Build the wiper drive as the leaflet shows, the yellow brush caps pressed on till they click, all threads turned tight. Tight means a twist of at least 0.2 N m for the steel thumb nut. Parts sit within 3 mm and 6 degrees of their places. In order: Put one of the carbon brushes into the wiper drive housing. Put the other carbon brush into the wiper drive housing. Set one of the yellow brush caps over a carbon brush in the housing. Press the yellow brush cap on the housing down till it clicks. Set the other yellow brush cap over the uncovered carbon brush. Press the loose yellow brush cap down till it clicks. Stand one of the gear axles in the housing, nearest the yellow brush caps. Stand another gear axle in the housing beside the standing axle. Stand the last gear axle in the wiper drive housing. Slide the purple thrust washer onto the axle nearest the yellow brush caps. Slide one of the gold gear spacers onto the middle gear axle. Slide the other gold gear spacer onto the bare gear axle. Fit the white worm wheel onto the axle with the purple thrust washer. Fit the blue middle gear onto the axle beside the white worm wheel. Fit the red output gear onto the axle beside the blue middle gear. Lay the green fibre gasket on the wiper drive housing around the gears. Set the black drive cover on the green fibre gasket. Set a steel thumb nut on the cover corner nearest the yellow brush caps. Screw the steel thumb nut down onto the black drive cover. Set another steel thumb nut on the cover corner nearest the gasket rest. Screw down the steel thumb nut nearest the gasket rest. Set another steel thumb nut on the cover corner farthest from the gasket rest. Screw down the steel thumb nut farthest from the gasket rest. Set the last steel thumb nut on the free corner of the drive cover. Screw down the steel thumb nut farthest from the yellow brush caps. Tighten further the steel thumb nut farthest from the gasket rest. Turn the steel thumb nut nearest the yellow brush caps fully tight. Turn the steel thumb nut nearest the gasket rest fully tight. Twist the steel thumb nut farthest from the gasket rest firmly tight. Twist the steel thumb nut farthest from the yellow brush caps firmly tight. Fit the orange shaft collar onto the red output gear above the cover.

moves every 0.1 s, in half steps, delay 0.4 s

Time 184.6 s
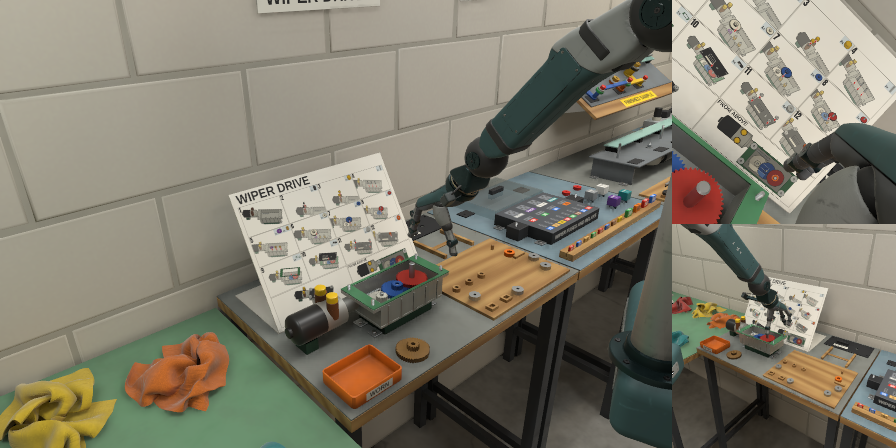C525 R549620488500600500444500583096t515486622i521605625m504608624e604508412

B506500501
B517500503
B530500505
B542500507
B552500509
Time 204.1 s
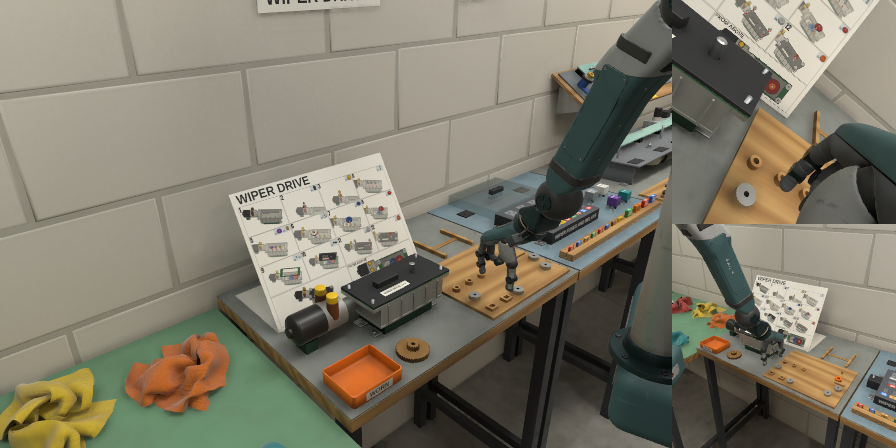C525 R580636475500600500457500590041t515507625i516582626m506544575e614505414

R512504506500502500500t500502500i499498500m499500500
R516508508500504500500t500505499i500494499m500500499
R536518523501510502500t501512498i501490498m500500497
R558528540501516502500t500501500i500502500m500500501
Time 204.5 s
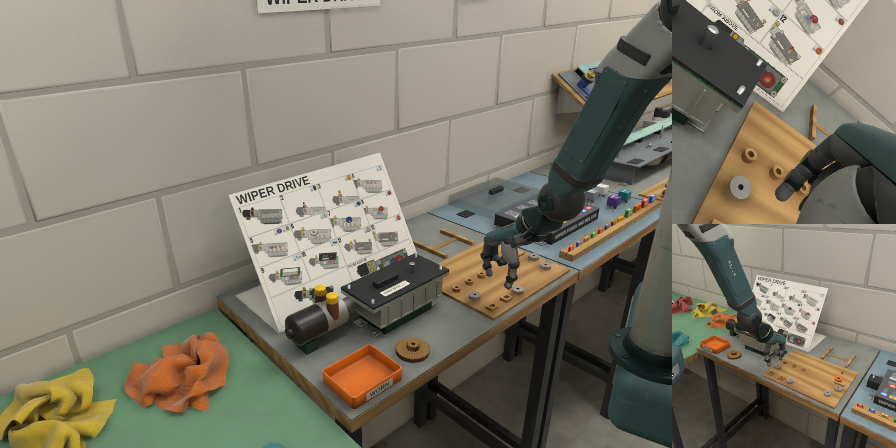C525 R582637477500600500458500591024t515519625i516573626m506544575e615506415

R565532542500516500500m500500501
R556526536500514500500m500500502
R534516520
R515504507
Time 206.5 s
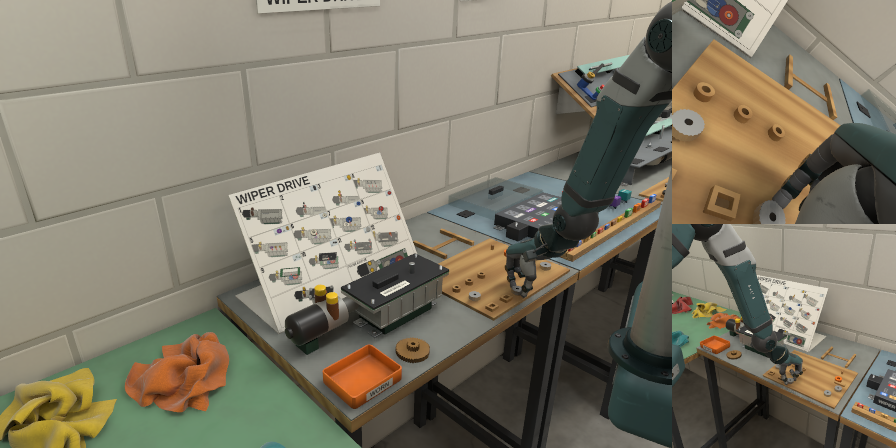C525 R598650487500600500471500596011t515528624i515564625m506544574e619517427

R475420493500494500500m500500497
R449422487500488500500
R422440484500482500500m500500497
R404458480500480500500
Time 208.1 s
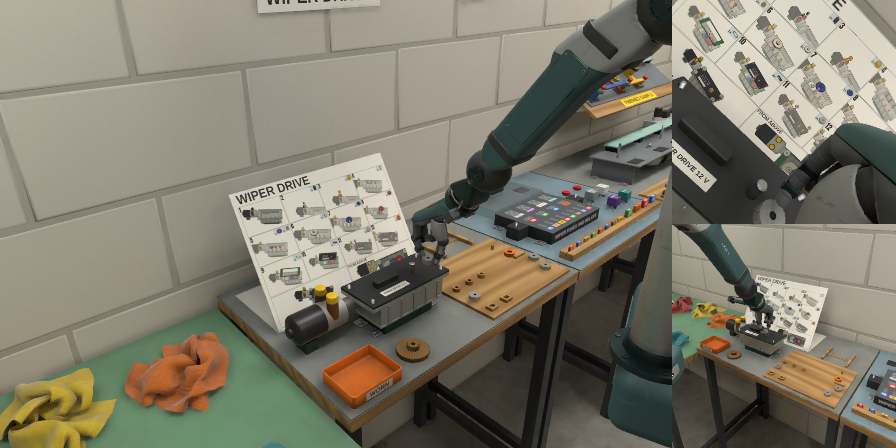C525 R543622475500600501436500577010t515530624i516564625m507545562e603506408

R395494474500486500500
R404514476500488500500
R438542485501492502500
R475558493
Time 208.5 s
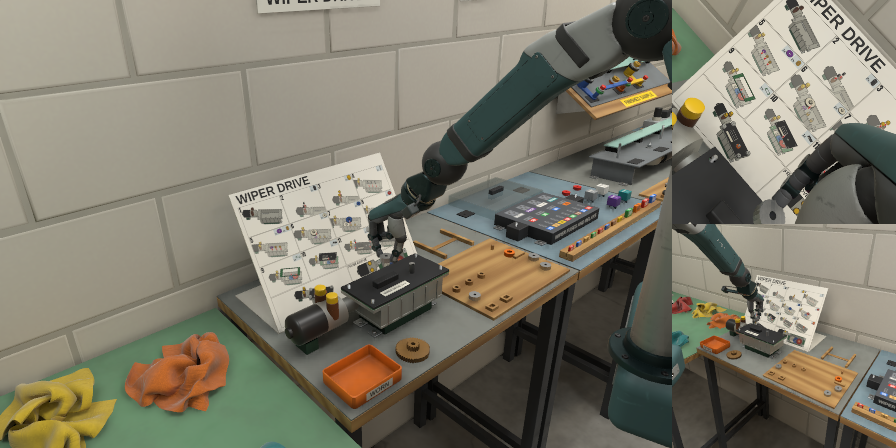C525 R524618471500600500428500570010t515530624i516564625m507545562e595510405

R496542498
R500516497
R500502497500500500500
hold
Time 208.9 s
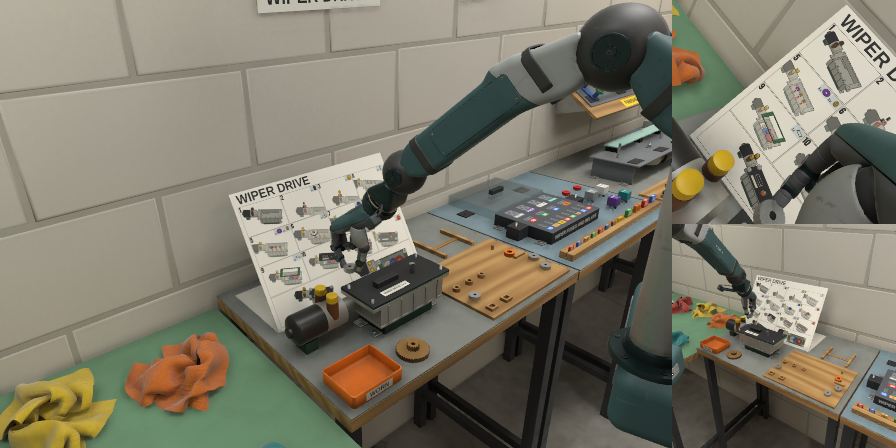C525 R505623467500600500422500563010t515530624i516564625m507545562e586518406

hold
hold
R500500503
R501502504
R501506504500502500500
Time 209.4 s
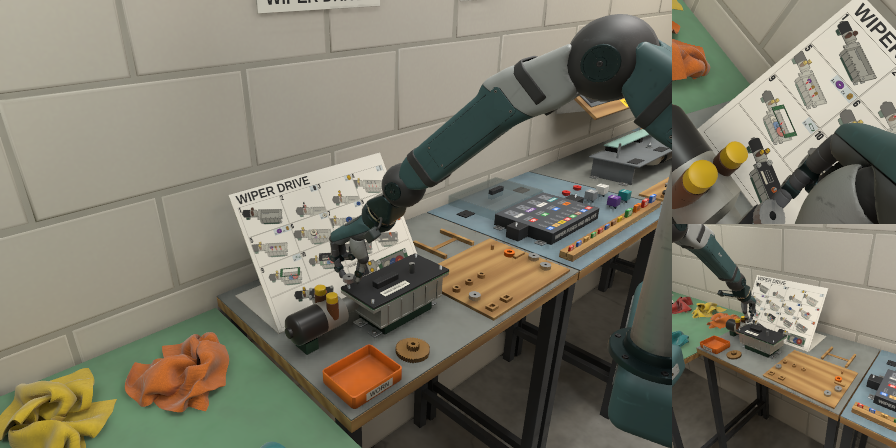C525 R504627467500600500422500563010t515530624i516564625m507545562e584521407

R501508502
R500510500
R500510500
R500510500
R502508499
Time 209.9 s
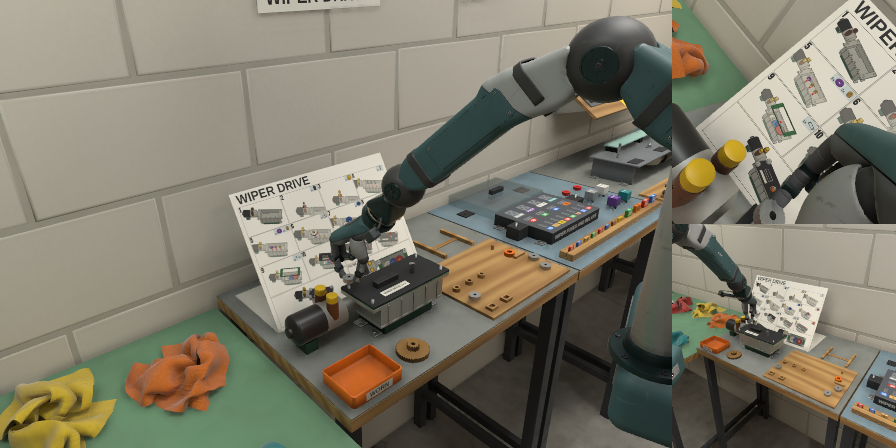C525 R504627467500600500422500563010t515530624i516564625m507545562e584522407

R502506499
R500506500500500500500
R500500500
hold
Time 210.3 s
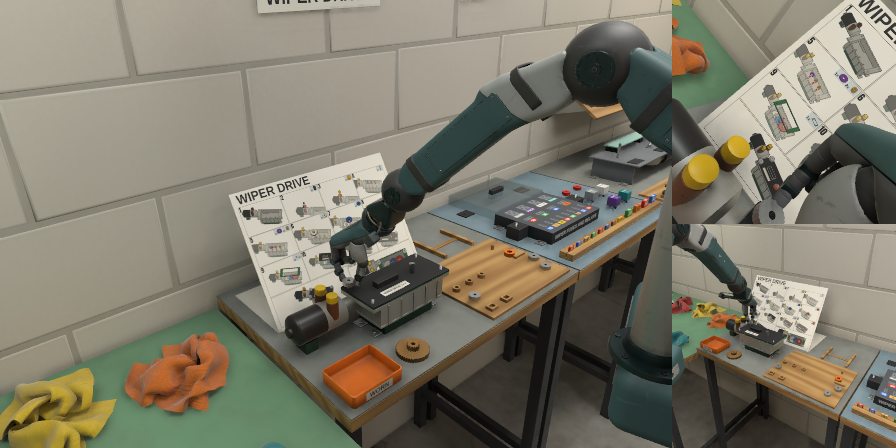C525 R504629467500600500423500563010t516530624i516564625m507545562e583523408

hold
hold
hold
hold
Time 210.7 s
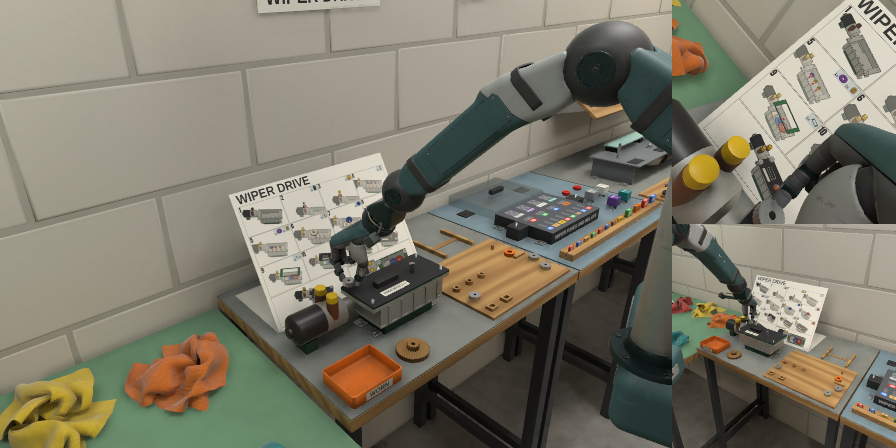C525 R504629467500600500423499563010t516530624i516564625m507545562e583523408

Rt500511497i501489497
Rt500505499i500495499
Rt500499500i500501500
Rt500497500i500503500
Rt500496500i500504500
Rt500487500i500513500m500499504
Rt500486500i500514500m500498507
Ri500510500m500499509
Rt500495500
Rm500501505
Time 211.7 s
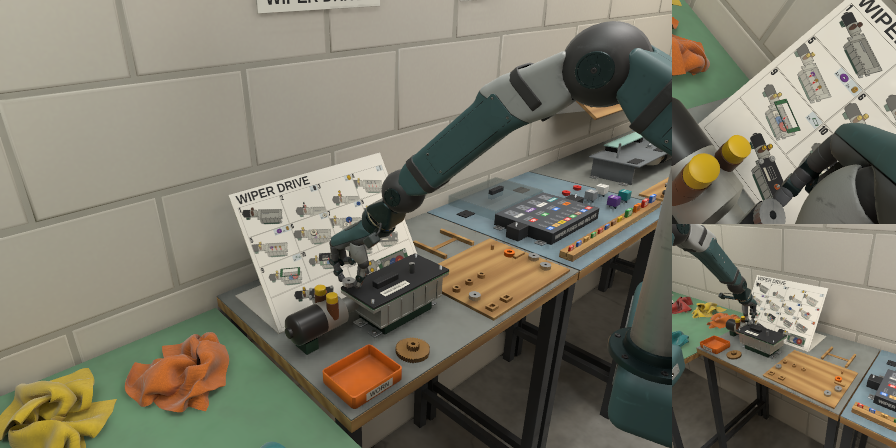C525 R504630467500600500423500563016t515526624i515568626m507545562e583523408

hold
R503496498495500493500
R505494494487500485500
R504492492482500478500
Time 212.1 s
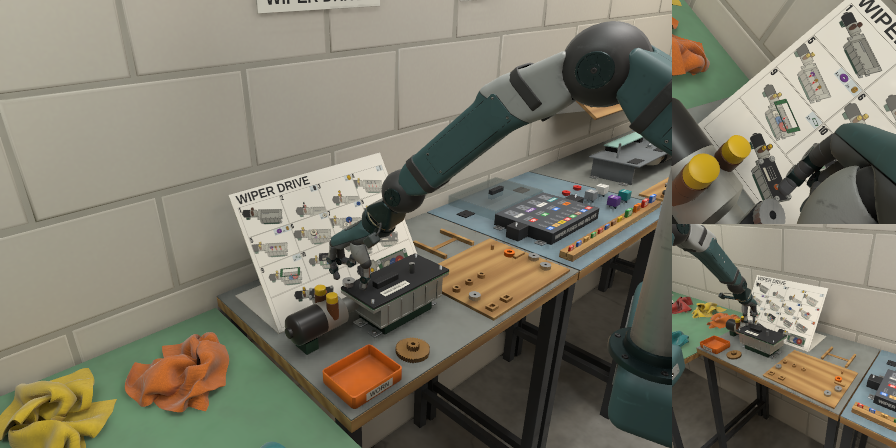C525 R504629467500600500423500563033t515514624i515580626m507543571e583523408

R506494491481500477500
R525498494487502485500
R552504497495506493500
R556504489499504498500
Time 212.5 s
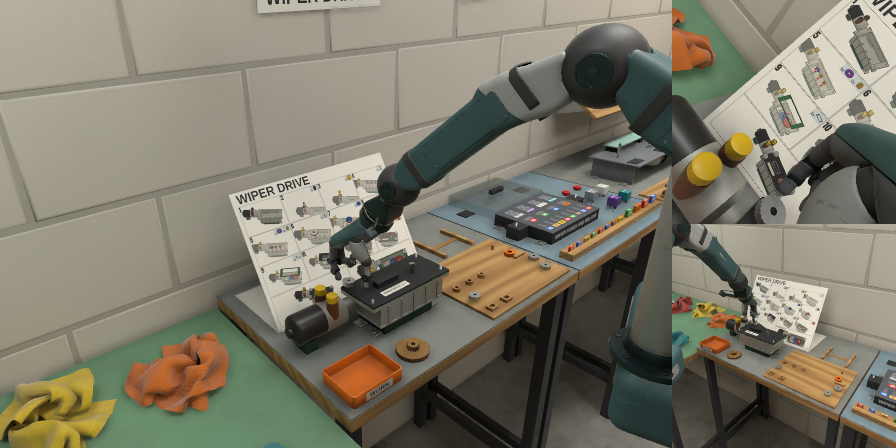C525 R505629466507600494423509563034t515513625i515580626m507544574e583523408

R541502471i500495500
R504500458500494500500i501495500
R469500456500490500500
R446502477499490498500i502500500
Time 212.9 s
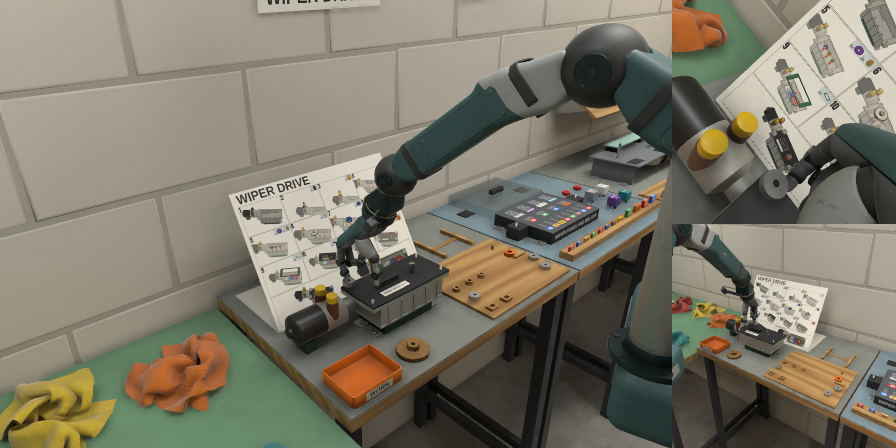C525 R512629465515598487426520564037t515513625i515585626m507544574e584523409

R437504505i501504500
R462504530500500500500i500506500
R500500537500504500500i500505500
R535498529500508500500i500502500
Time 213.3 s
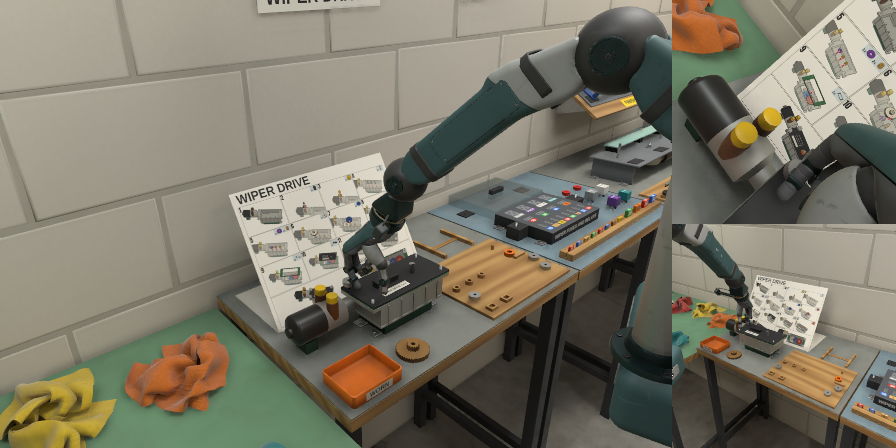C525 R512628458516598487423520561032t515513625i515575625m507544574e585519406

R554498520500508500500i499499500
R553502502500506500500
R540502476i499489500
R509500457500496500500i500486500
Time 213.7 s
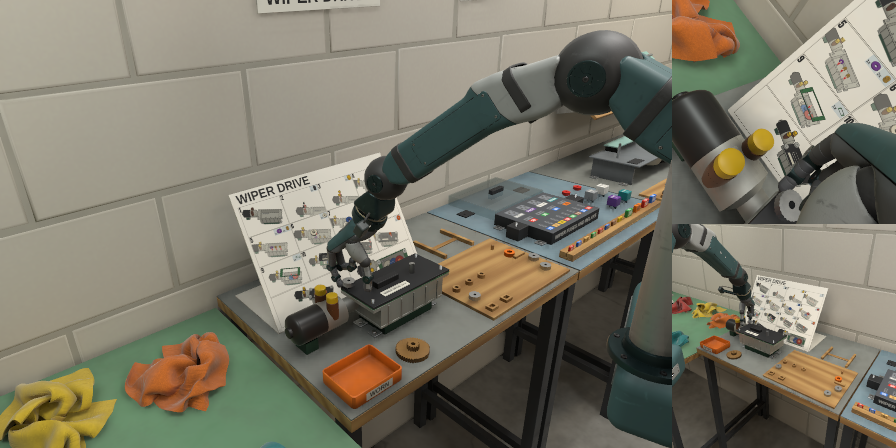C525 R507629463516598487424521561036t515513625i516583625m507544574e581525408

R478502452499490498500i502478501
R456500465499490498500i505472501
R434500481499490498500i506471500
R443502489500492497500i506472499
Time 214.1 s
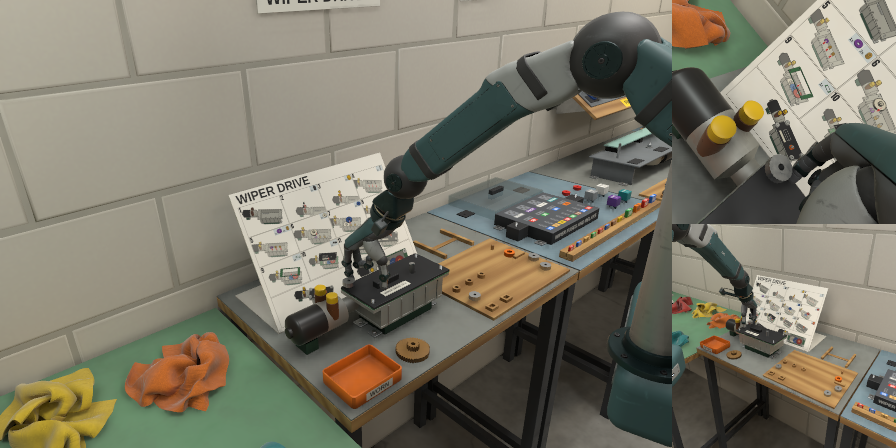C525 R514629463515598487426520564044t515513625i512599623m507544574e585520408

R480502500500496497500i506472499
R530500515500504500500i503480498
R558498522500508500500i500489498
R565500508i497488498
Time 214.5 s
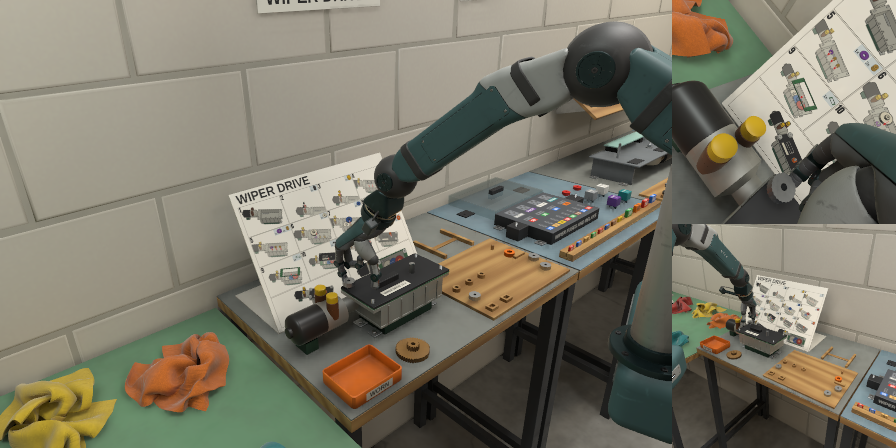C525 R507629463515598487424520562038t515513625i513586625m507544574e583523408

R561502493i494484497
R539506482499500498500i492477497
R508506477499496498500i491471497
R467500492500496500500i496490498
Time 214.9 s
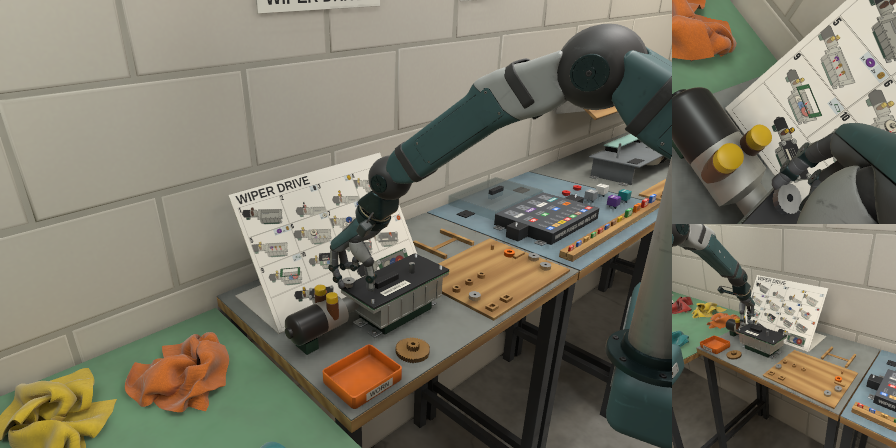C525 R508628462515598487424520562036t515513625i524583626m507544574e582523407

R441502508499496498500i498510502
R462502522499500498500i499516502
R502498533500506500500i499517502
R535498532500508500500i500513501
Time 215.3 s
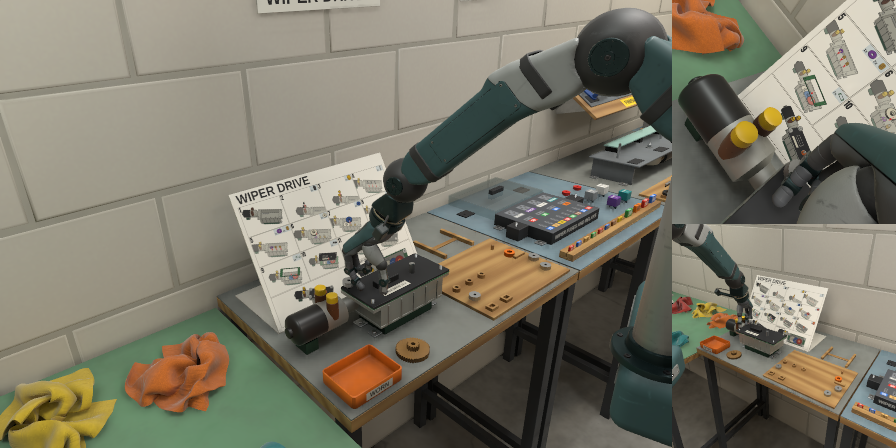C525 R512629459516598488423520561026t515513625i516564623m507544574e585519406

R556500526500510500500i498508500
R558504505
R544502479500502500500i498493500
R508500460500496500500i500490500
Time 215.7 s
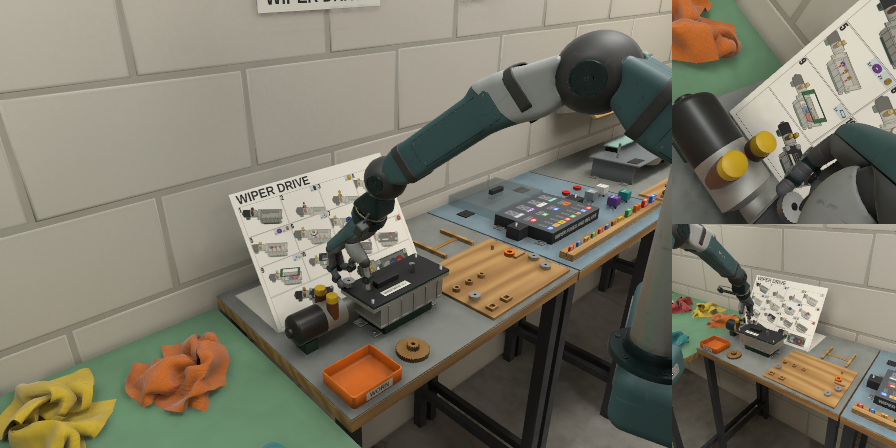C525 R506628462516598487424521561034t515513625i517581626m507544574e581525407

R476500453499490498500i501481501
R472500458i505475502
R476502460i505471502
R490502465500494497500i506465501
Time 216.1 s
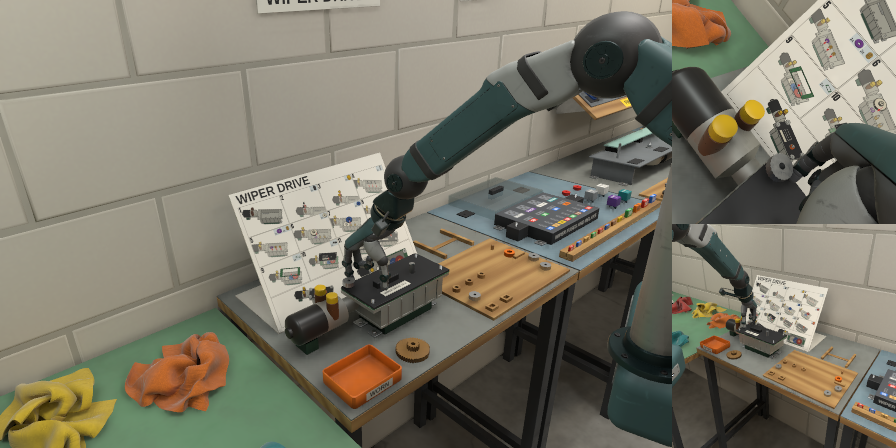C525 R515629463515598487425520564044t515513625i512599623m507544574e585520408

Ri506461500
Ri502477497
R490500507i499505501
R468500518i498514503
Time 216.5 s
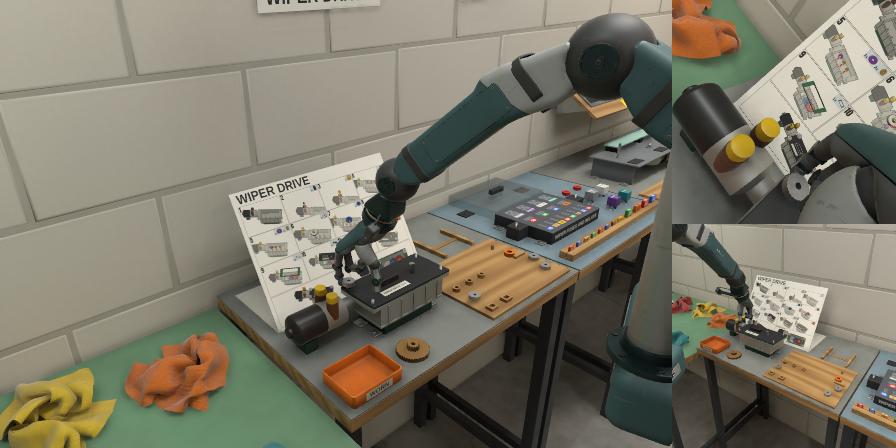C525 R510629460515598487424520562045t515513625i512602623m507544574e584520406

R468500528i498514502
R493500535500504500500
R524500534500508500500
R549498524500508500500i499501500
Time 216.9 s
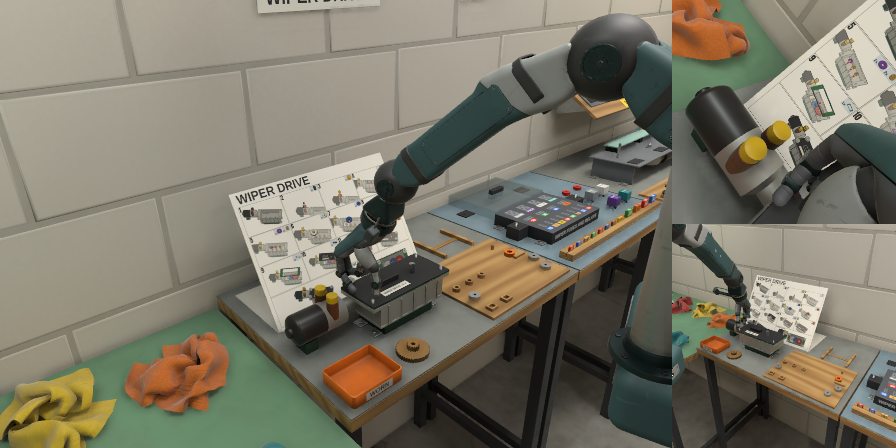C525 R509629458516598487423521560029t515513625i517569624m507544574e583521405

R557500508500506500500
R546500482i499491500
R518500463500498500500i501489500
R486502453499492498500i502481501
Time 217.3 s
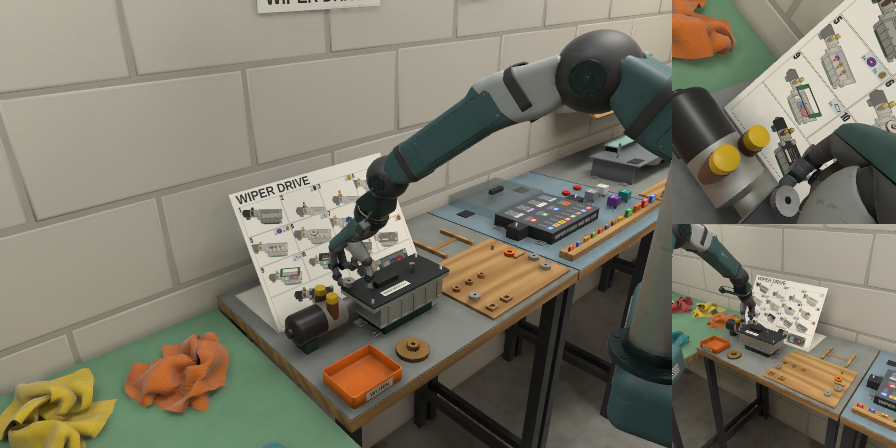C525 R508629464516598487424521562037t515513625i516586625m507544574e582525408

R462500461499490498500i505474501
R441500476499490498500i506471501
R442502488i506469500
R480502502500498497500i506469499
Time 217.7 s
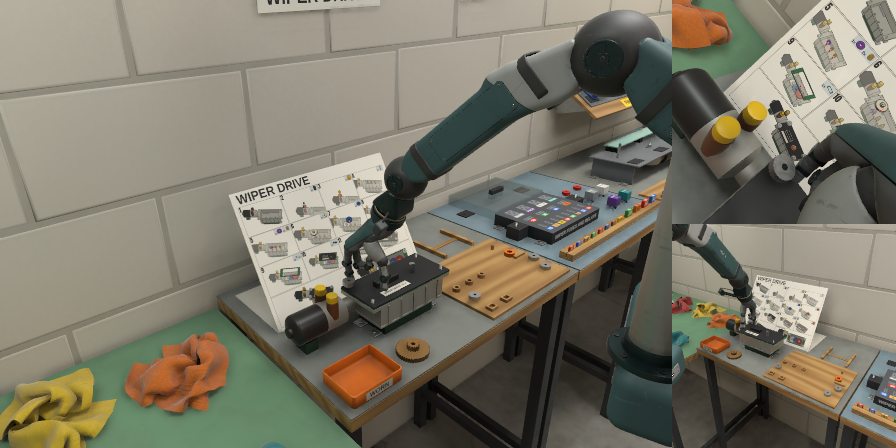C525 R514629463515598487425520564043t515513625i511598623m507544574e585520407

R524500520500504500500i503481497
R553498526500508500500i501493498
R562500517500508500500i499495499
R561500503i495496499
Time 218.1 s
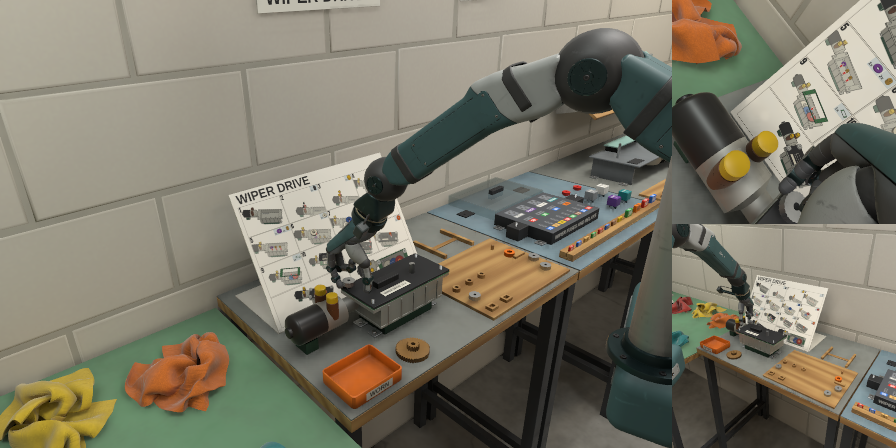C525 R506629461516598487423521561035t515513625i515581625m507544574e581525407

R537502490498502501500i494502500
R490502473499494498500i495509501
R452500468499490498500i498512502
R441498493500494500500i499511501
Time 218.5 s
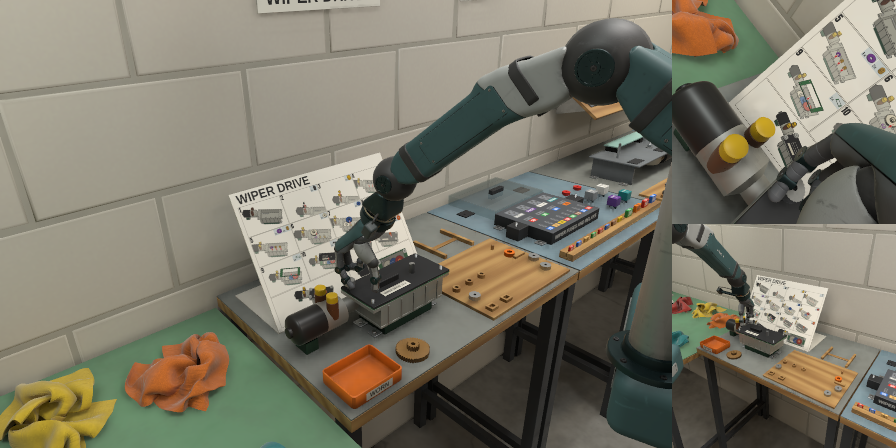C525 R511629461516598487424520562027t515513625i521566624m507544574e583522407

R456502521i500512501
R488502535500504500500i499509500
R525500531500508500500i499506500
R551498523500508500500i499500500
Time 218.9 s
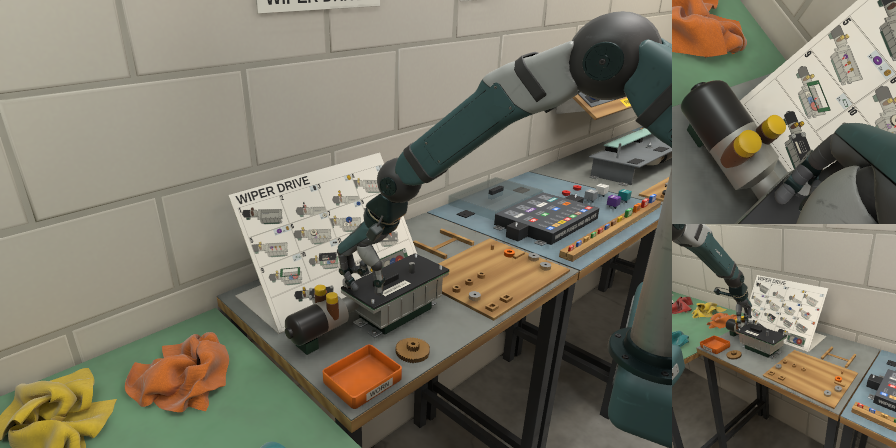C525 R510629458516598488423521560031t515513625i516573625m507544574e584520406

R560500516500508500500i498497500
R556502499i495491500
R538502485500502500500i492484500
R510502476499496498500i490476500
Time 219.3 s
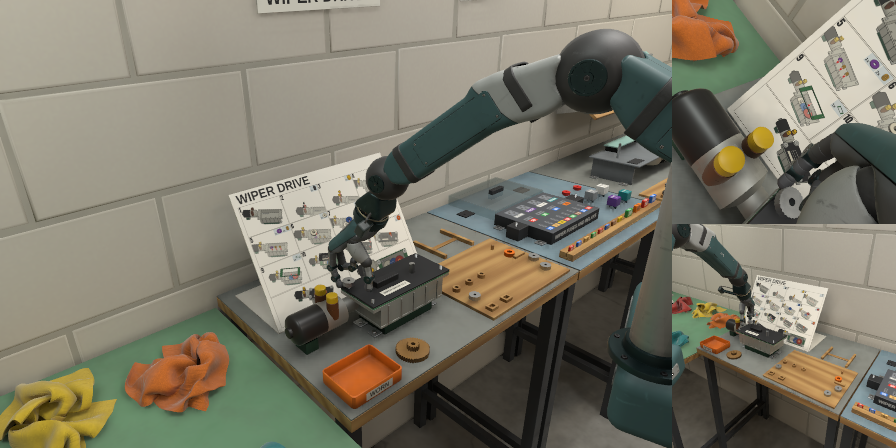C525 R507629462516598487424521562037t515513625i519586626m507544574e582525408

R483502480498494497500i492468501
R464500508i494475498
R464500528i498493499
R492500537500506500500i500506501
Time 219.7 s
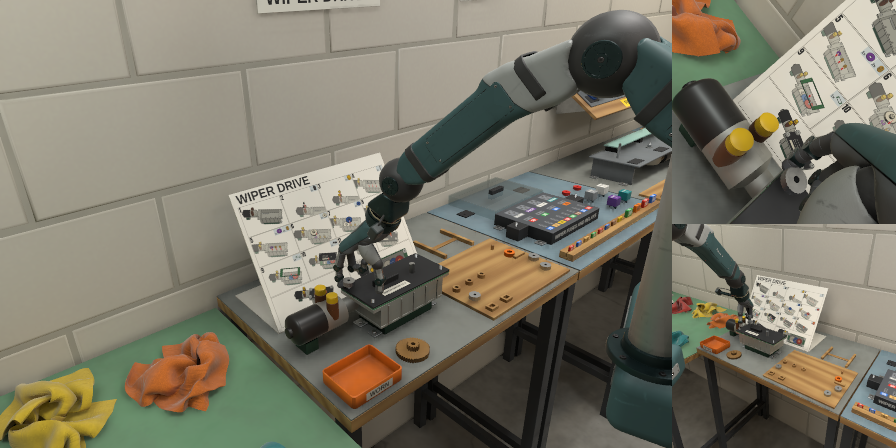C525 R511629460515598488424519562046t515513625i523603624m507544574e584520406

R526498533501508502500i500512502
R554500530501510502500i499511501
R562504515i497503500
R552504487i498494500
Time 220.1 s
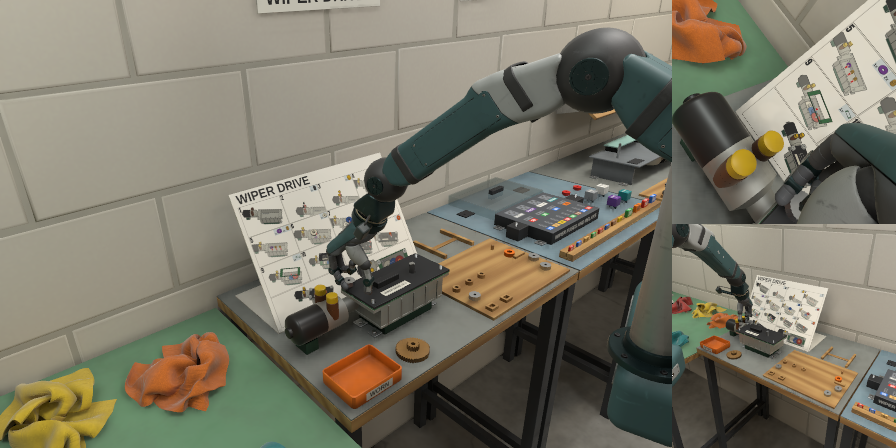C525 R505629461517598487423521560029t515513625i515569624m507544574e581524407

R520500463499498498500i499491500
R486500453499492498500i501484501
R459500460499490498500i504476502
R441500476499490498500i505471502
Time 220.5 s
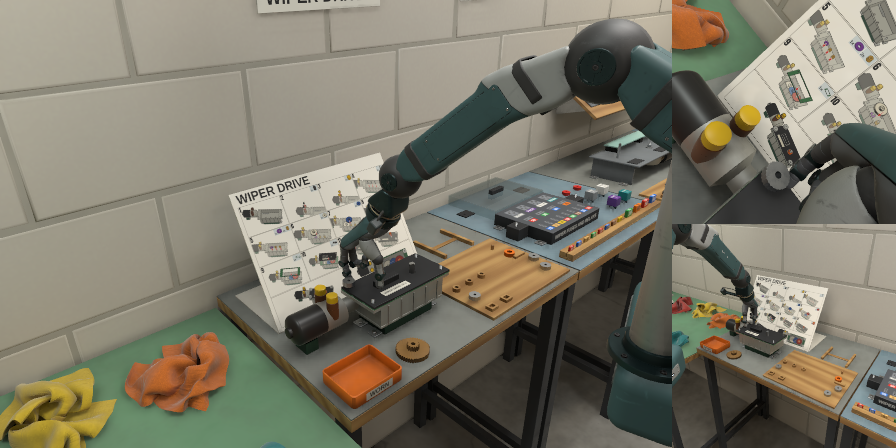C525 R512629465515598487425520563039t515513625i515589625m507544574e584522408

R447502491i506468501
R487502512499500498500i505470499
R527500527500506500500i502487498
R551500527500508500500i499502500
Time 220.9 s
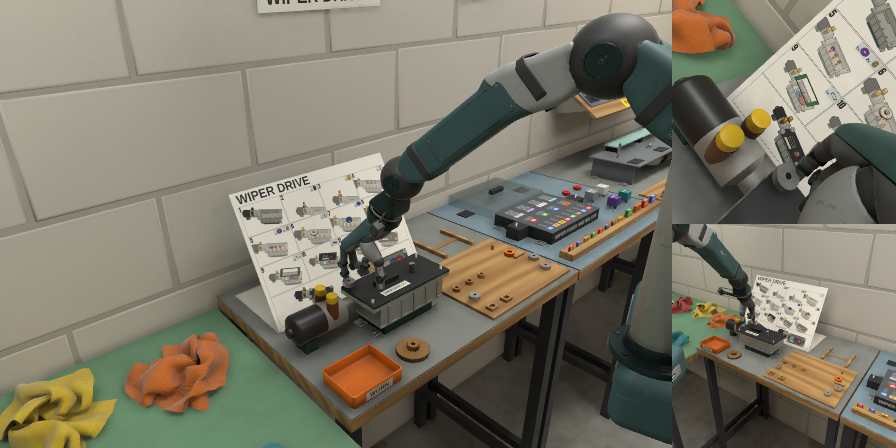C525 R510629461515598487424520562044t515513625i511599623m507544574e584521407

R563494526500510500500i498504500
R562484535i495502500
R551484540499508498500i491496500
R541488540i486488499
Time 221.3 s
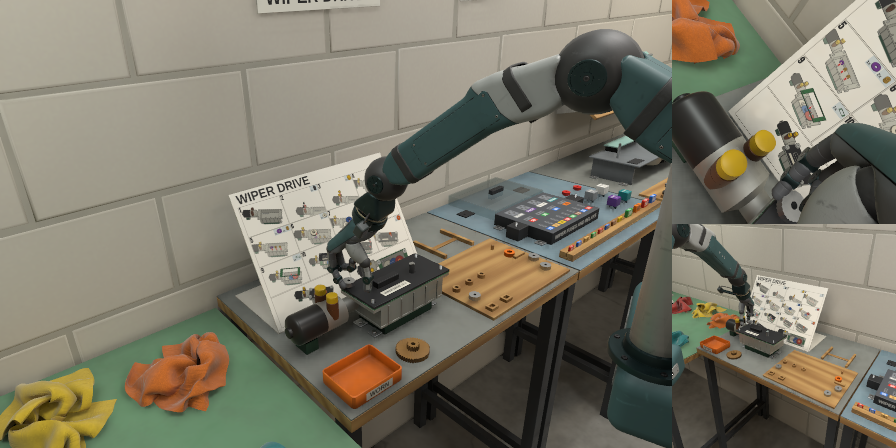C525 R506629462516598487424520561030t515513625i520572625m507544574e581525407

R531496519i491477500
R506496501i498495500
R494500495500500500500i501503500
R496502498
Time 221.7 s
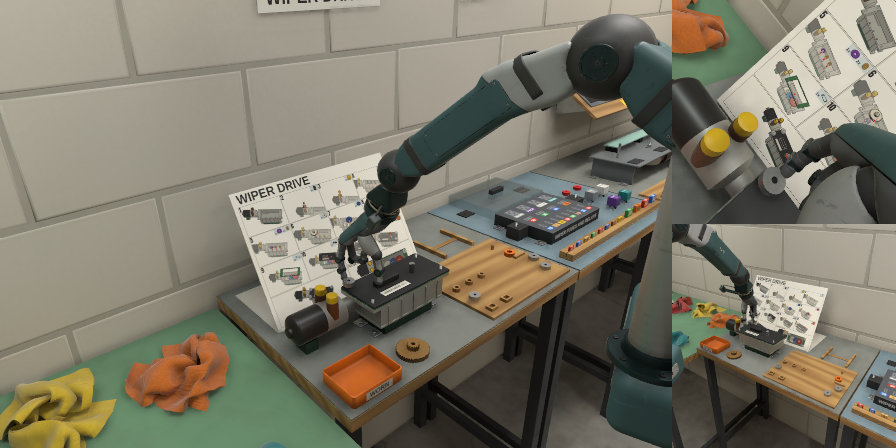C525 R514626466516598487426521564038t515513625i518588626m507544574e585521408

hold
R502502486
R504510460500496500500i500501500
R495514445500492500500
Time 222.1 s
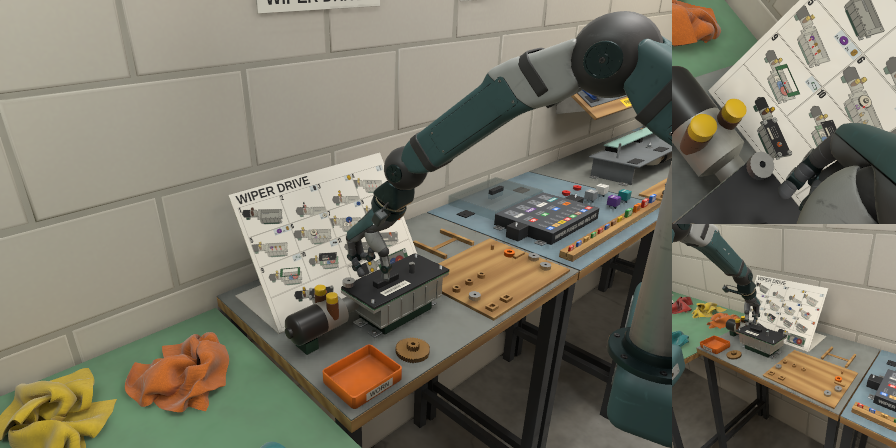C525 R515626467516598486427521565033t515513625i515578625m507544574e586520409

R469512451501490502500
R447508474500490500500
R443506506
R464502526500500500500
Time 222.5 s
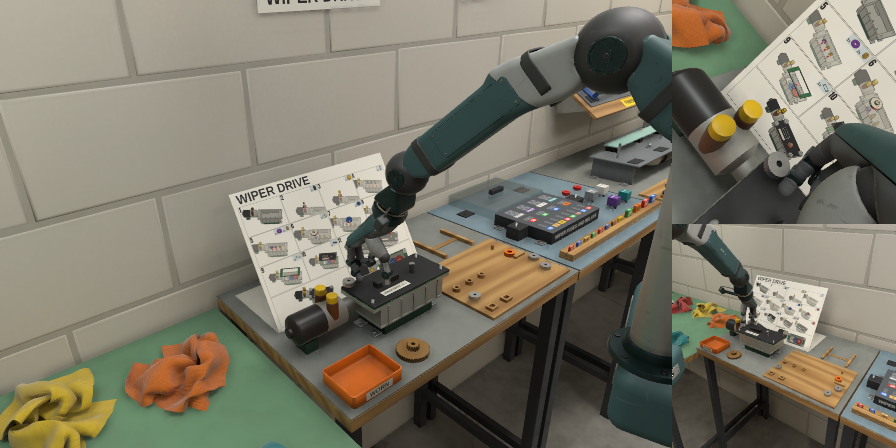C525 R515627461516598486425521563034t515513625i515580625m507544574e586519407

R499498530501504502500
R526496523501506502500
R541500512500506500500
R550502511500508500500i498495500
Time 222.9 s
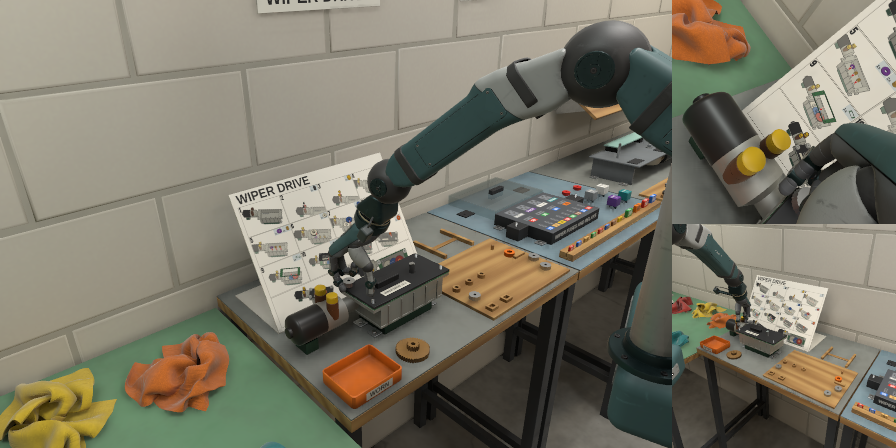C525 R507629458517598487422521559034t515513625i515580625m507544574e582523405

R557502511499508498500i498489501
R549502499i498480501
R519500472499498498500i501479501
R485500459500492500500i501493500
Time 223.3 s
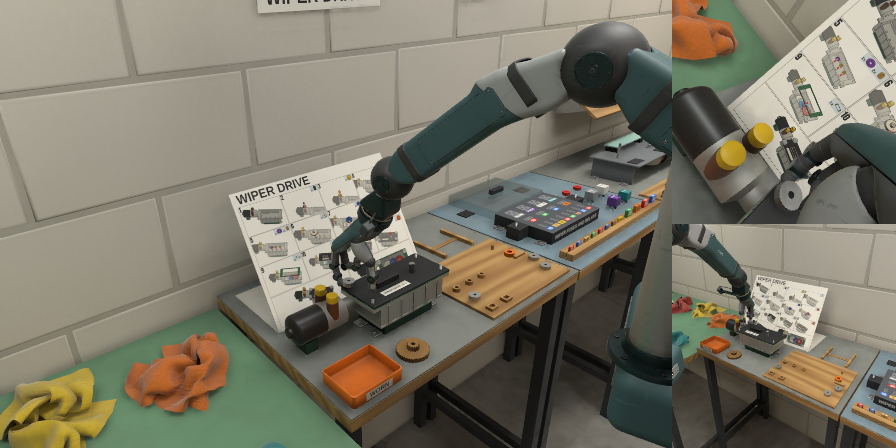C525 R509628462515598488424519562041t515513625i517593625m507544574e583523407

R462500464500490500500i501502500
R451500483499492498500i500505500
R450500509
R464500526500500500500i500502500
